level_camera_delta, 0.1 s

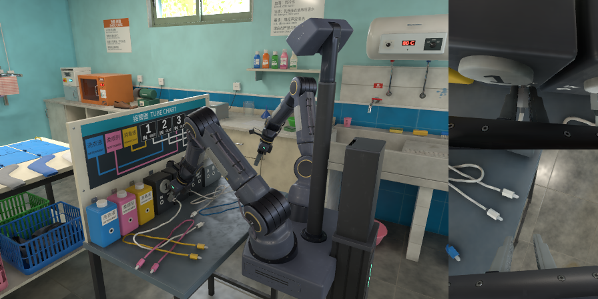R 166 574 1564, -35 94 6, 18 0 98, 30. L -237 632 1270, -47 83 30, 53 0 85, 14. Base. Camera 691, 0 31 95, 100 1 0

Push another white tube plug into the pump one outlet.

R500500500 L498503501500500500486
